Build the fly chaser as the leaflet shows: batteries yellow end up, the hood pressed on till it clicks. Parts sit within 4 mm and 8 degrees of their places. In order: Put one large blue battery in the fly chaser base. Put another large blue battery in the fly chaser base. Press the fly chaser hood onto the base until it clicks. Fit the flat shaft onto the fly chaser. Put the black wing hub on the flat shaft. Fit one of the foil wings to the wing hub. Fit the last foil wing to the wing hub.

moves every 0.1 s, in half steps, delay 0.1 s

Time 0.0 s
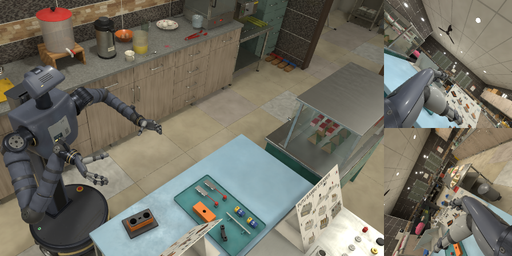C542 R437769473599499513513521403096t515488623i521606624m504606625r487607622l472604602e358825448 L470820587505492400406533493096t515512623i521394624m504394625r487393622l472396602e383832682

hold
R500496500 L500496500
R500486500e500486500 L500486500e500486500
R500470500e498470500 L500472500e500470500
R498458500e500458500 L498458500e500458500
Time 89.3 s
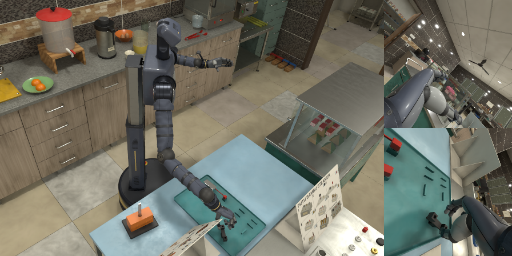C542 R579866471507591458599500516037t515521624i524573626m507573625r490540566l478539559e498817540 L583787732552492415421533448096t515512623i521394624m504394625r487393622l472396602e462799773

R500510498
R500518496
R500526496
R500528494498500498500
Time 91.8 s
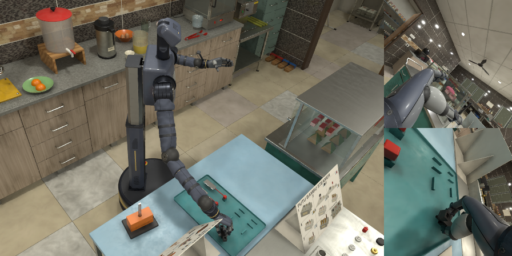C542 R580878468507590458599500516015t515530624i524559626m506560625r490540566l478539559e503816540 L583787732552492415421533448096t515512623i521394624m504394625r487393622l472396602e462799773

Rt503523492r500500497l501501497
Rm500491496r500500497
Rl500500498
Rr500500497l500500498
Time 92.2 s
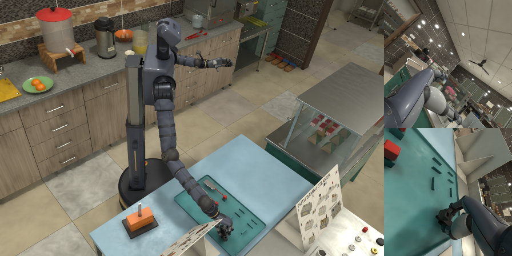C542 R580878468507590458599500516013t515531624i525559626m507561625r490540561l479540555e503816540 L583787732552492415421533448096t515512623i521394624m504394625r487393622l472396602e462799773

hold
Rt503521493l502498500
Ri497487495
hold
Rl501499501
Ri498490496l501499501
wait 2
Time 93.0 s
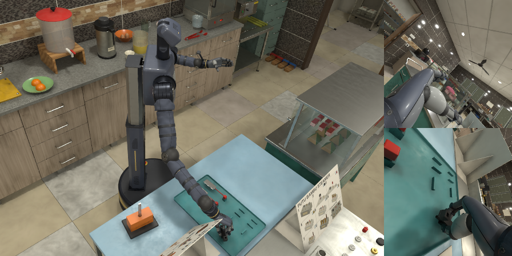C542 R580878468507590458599500516014t515531624i524559626m507561625r491540560l480538555e503816540 L583787732552492415421533448096t515512623i521394624m504394625r487393622l472396602e462799773

hold
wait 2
R500492500
R500480500
R500466498
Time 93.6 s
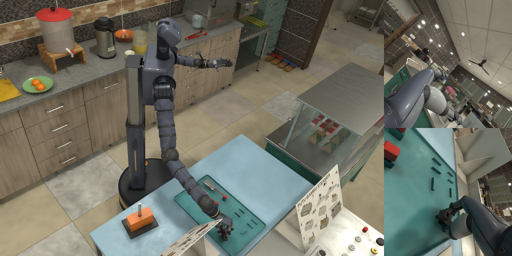C542 R580877468507590458599500516014t515531624i525559626m507561625r491540560l480537555e503816540 L583787732552492415421533448096t515512623i521394624m504394625r487393622l472396602e462799773

R500456498
R500448500
R500446500
R500452498
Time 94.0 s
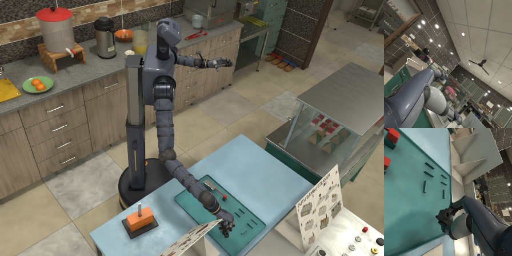C542 R580867468507590458599500516014t515531624i525559626m507561625r491540560l480537555e500816539 L583787732552492415421533448096t515512623i521394624m504394625r487393622l472396602e462799773

R500462500
R500478500
hold
R500500500
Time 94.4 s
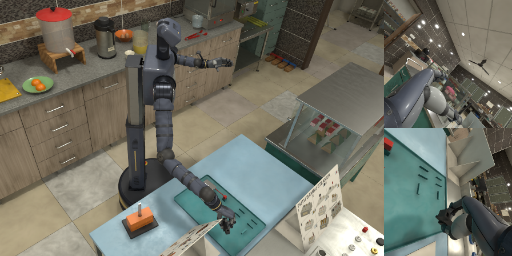C542 R580861468507590458599500516014t515531624i525559626m507561625r491540560l480537555e497814538 L583787732552492415421533448096t515512623i521394624m504394625r487393622l472396602e462799773

hold
R498498502
R490492510502502498500
R482484520504506498500
R468474532504510496500
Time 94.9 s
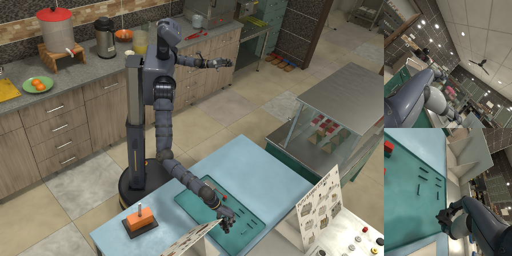C542 R578860469507591458599499515014t515531624i525559626m507561625r491540560l480537555e496815538 L583787732552492415421533448096t515512623i521394624m504394625r487393622l472396602e462799773

R456464540504516494500
R440458543506520494500
R430454543506522494500
R422454539506524496500
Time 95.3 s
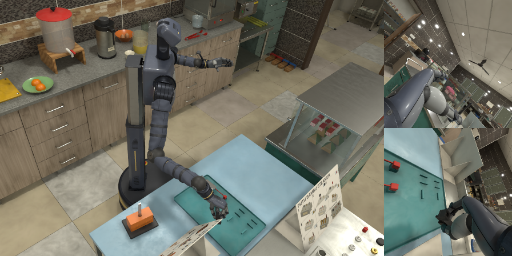C542 R567852478506592461600494502014t515531624i525559626m507561625r491540560l480537555e484820544 L583787732552492415421533448096t515512623i521394624m504394625r487393622l472396602e462799773

R416454533508524496500
R410456523508526498500
R406460517506528498500
R404464511504528500500
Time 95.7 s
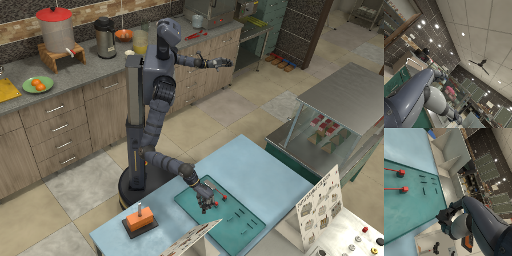C542 R549842485502593464598491483014t515531624i525559626m507561625r491540560l480537555e471825553 L583787732552492415421533448096t515512623i521394624m504394625r487393622l472396602e462799773

R402466507504528500500
R402468499504528502500
R400470495504530502500
R400474491504532504500
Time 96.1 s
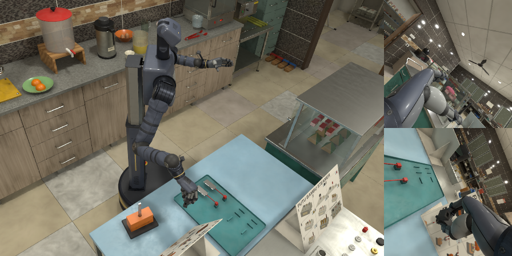C542 R527834486495594467593492463014t515531624i525559626m507561625r491540560l480537555e462826561 L583787732552492415421533448096t515512623i521394624m504394625r487393622l472396602e462799773

R400478489502532504500e466494518
R400480485500532506500
R398482483500532506500
R400486483500532506500
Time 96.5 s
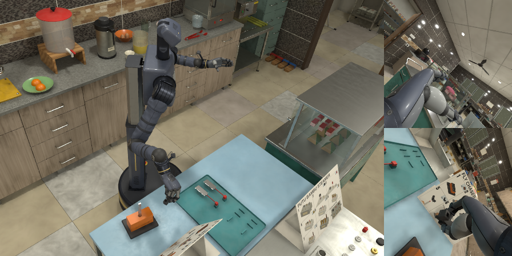C542 R505830483485594470581494442014t515531624i525559626m507561625r491540560l480537555e454825566 L583787732552492415421533448096t515512623i521394624m504394625r487393622l472396602e462799773

R404492481498534508500
R408498481496532508500e480494516
R414502483496530508500e480494518
R428506489496526506500e486496516
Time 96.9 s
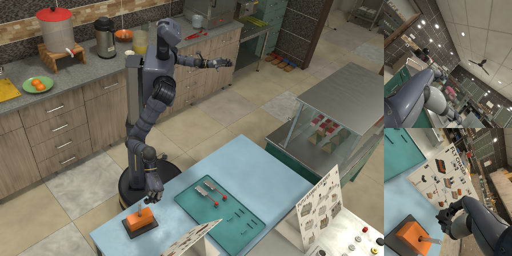C542 R484828480474593473565497424014t515531624i525559626m507561625r491540560l480537555e450824569 L583787732552492415421533448096t515512623i521394624m504394625r487393622l472396602e462799773

R444508492496522506500
R460508494498516504500
R474508496498510502500
R486506500498506502500
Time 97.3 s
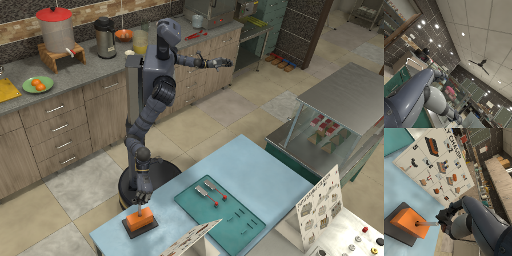C542 R472829478468591476553497416014t515531624i525559626m507561625r491540560l480537555e448824572 L583787732552492415421533448096t515512623i521394624m504394625r487393622l472396602e462799773

hold
hold
hold
hold
R502504500
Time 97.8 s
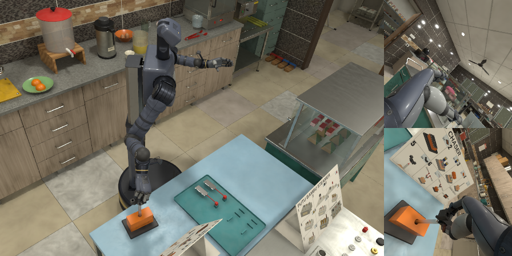C542 R471830478466591476552497415014t515531624i525559626m507561625r491540560l480537555e448825573 L583787732552492415421533448096t515512623i521394624m504394625r487393622l472396602e462799773

R502508502
R502510502
R502508502498498500500
R502510502
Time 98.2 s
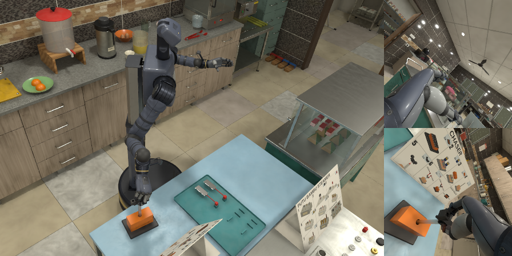C542 R472832478466591475552496415014t515531624i525559626m507561625r491540560l480537555e449825575 L583787732552492415421533448096t515512623i521394624m504394625r487393622l472396602e462799773

R502510502
R500510500
R500510500
R500512500
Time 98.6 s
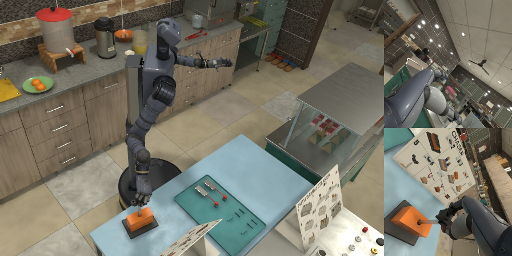C542 R472834479467591475553496415014t515531624i525559626m507561625r491540560l480537555e449826576 L583787732552492415421533448096t515512623i521394624m504394625r487393622l472396602e462799773

R500512500
R500510500
R500510500
R500510500
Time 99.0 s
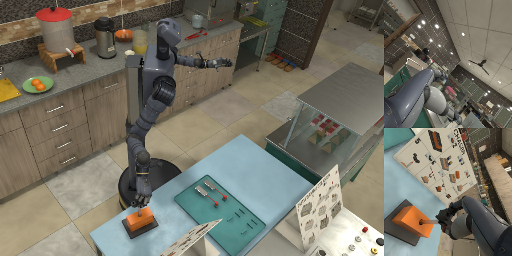C542 R472836479467591475553496415014t515531624i525559626m507561625r491540560l480537555e450827577 L583787732552492415421533448096t515512623i521394624m504394625r487393622l472396602e462799773

R500510500
R500508500
R500506500
hold
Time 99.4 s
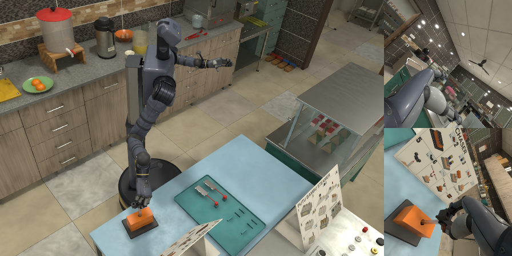C542 R472838479466591475553496415014t515531624i525559626m507561625r491540560l480537555e450827578 L583787732552492415421533448096t515512623i521394624m504394625r487393622l472396602e462799773

hold
R500500500t501511497i499495498m500495498l499500500
Rt501500500i500499500m500499500l500500501
Rt500499500i500501500m500501500l501500500
R500498500t500498500i500503500m500503500l501500500
Rt500497500i500504500m500504500
Rt500493500i500510500m500508500r500500502l500500501
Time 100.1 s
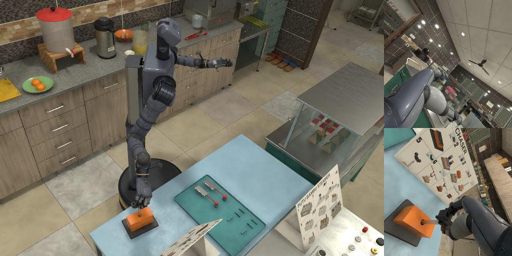C542 R472838479467591475553496415018t515529625i525561626m507562625r491540560l480537556e450827578 L583787732552492415421533448096t515512623i521394624m504394625r487393622l472396602e462799773

Rt500492500i499511500m499509500r500500503
Rr500500504l500500501
Rr499501503l500501501
Rr499500502
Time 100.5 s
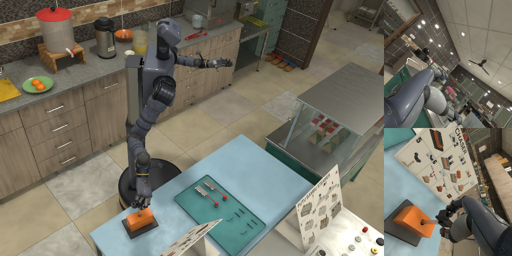C542 R472838479467591475553496415036t514521625i524572626m506572625r491540563l480537557e450827578 L583787732552492415421533448096t515512623i521394624m504394625r487393622l472396602e462799773

R500498500t501500500r500500502l500501501
R504490502i500499500r500500502l500500501
R510478506l500500501
R518466512500496500500r500500501e490492488
